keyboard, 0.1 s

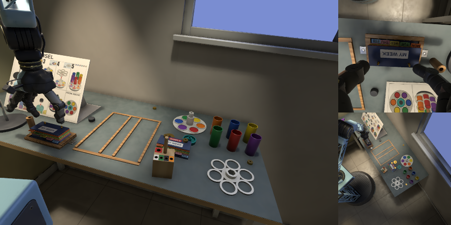R -434 362 568, 0 100 1, -97 -1 25, 83, tips 0 -61 176, 30 125 157, 0 46 176, -30 120 161. Camera 1268, 4 48 88, 100 -9 0

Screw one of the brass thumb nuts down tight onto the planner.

> x18 thumb 0 2 0 middle 0 -3 -6
